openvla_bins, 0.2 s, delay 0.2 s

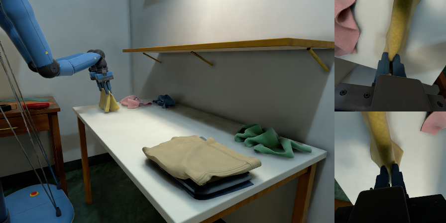R -366 -122 1348, 17 92 34, 83 -33 46, 10. L -442 -153 1462, 17 92 35, -83 33 -46, 9. Base. Camera 350, 0 -97 -25

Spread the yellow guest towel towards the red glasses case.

124 122 137 136 131 117 14 124 122 137 136 131 116 14 128 128 128
